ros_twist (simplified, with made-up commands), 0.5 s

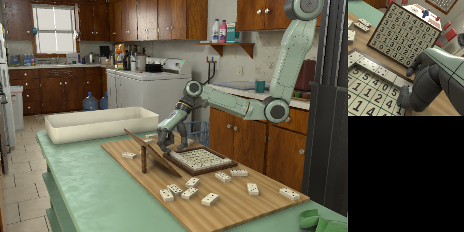R 578 -8 40, -6 16 -99, 95 32 0, 17, tips 22 31 129, 23 81 131, 8 53 82, -14 48 74. Camera 816 1125 446, -20 -95 -22, -98 21 0

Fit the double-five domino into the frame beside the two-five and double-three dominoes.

twist: {linear: {x: 0.002, y: 0.040, z: 0.037}, angular: {x: -0.04, y: -0.03, z: -0.12}}
gripper: {position: 0.017}
thumb: {thumb_x: 0.000, thumb_y: 0.000, thumb_z: 0.000}
index: {index_x: 0.000, index_y: 0.000, index_z: 0.000}
middle: {middle_x: 0.000, middle_y: -0.004, middle_z: 0.011}
ring: {ring_x: 0.000, ring_y: 0.001, ring_z: 0.007}
